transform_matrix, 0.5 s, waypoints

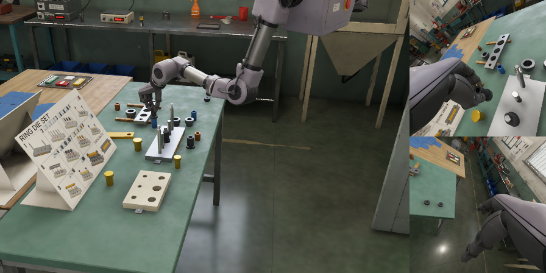R 449 -425 376, 0 0 -100, 100 0 0, 96, tips 15 -12 123, 26 105 124, 5 106 125, -16 106 122, -40 102 103. L 513 326 163, 0 0 -100, -99 13 0, 13, tips 15 -32 124, 22 -61 125, 5 -58 125, -12 -43 56, -28 -40 51. Base. Camera -609 1380 869, 55 -68 -48, -78 -63 2
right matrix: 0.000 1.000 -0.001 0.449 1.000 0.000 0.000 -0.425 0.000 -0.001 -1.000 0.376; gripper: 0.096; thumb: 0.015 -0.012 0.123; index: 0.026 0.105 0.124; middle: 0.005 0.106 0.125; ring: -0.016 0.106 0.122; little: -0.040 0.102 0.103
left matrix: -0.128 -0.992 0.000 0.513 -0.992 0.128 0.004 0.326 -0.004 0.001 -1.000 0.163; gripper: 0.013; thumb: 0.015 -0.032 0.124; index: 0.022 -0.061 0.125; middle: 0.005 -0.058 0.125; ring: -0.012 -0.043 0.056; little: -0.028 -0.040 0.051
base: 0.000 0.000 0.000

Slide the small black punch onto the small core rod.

right matrix: 0.000 1.000 0.000 0.449 1.000 0.000 0.000 -0.425 0.000 0.000 -1.000 0.376
left matrix: -0.205 -0.979 0.001 0.457 -0.979 0.205 -0.002 0.353 0.002 -0.002 -1.000 0.172; gripper: 0.000; thumb: 0.018 -0.058 0.113; index: 0.021 -0.047 0.120; middle: 0.005 -0.044 0.117; little: -0.028 -0.040 0.050
